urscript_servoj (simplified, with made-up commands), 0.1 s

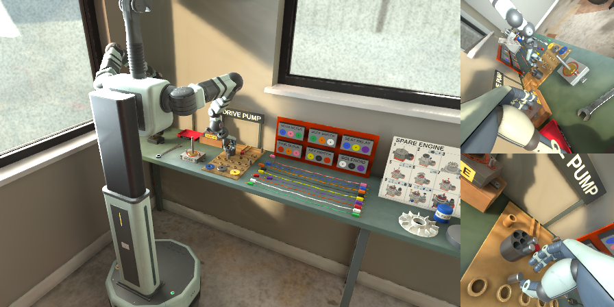R joints 101 20 33 106 48 39 19, 486 -213 850, 0 0 -100, 91 -42 0, 24, tips 13 21 104, 20 57 106, 6 57 105, -8 34 56. L joints 124 36 24 89 4 -44 -102, 518 207 1013, 0 0 -100, -7 100 0, 81, tips 13 10 103, 18 -89 104, 3 -89 105, -11 -90 102. Torso joints 816. Base. Camera -927 -934 1638, 79 40 -46, 46 -89 2
right: servoj([1.7581, 0.3415, 0.5796, 1.8563, 0.8307, 0.6801, 0.3370])
right: rq_move(181)
right: set_thumb([0.013, 0.021, 0.104])
right: set_index([0.020, 0.057, 0.106])
right: set_middle([0.006, 0.057, 0.105])
right: set_ring([-0.008, 0.034, 0.056])
left: servoj([2.1581, 0.6235, 0.4157, 1.5484, 0.0645, -0.7646, -1.7863])
left: rq_move(0)
left: set_thumb([0.013, 0.010, 0.103])
left: set_index([0.018, -0.089, 0.104])
left: set_middle([0.003, -0.089, 0.105])
left: set_ring([-0.011, -0.090, 0.102])
set_torso([0.816])
set_base([0.000, 0.000, 0.0000])

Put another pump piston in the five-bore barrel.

right: servoj([1.7464, 0.3299, 0.5861, 1.8448, 0.8528, 0.6761, 0.3642])
right: rq_move(180)
left: servoj([2.1588, 0.6241, 0.4154, 1.5494, 0.0645, -0.7643, -1.7866])
set_base([0.000, 0.000, 0.0001])
